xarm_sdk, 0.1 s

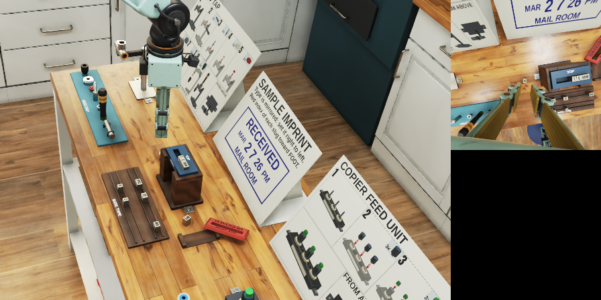R 865 129 130, -1 -1 -100, -30 -95 1, 28. Camera 436 -1068 1160, 35 67 -65, 92 -38 10
arm.set_servo_cartesian([865.5, 129.2, 129.6, 179.5, 0.2, -17.5])
arm.set_gripper_position(137)

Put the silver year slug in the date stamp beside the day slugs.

arm.set_servo_cartesian([864.4, 133.5, 89.4, 180.0, 0.0, -14.6])
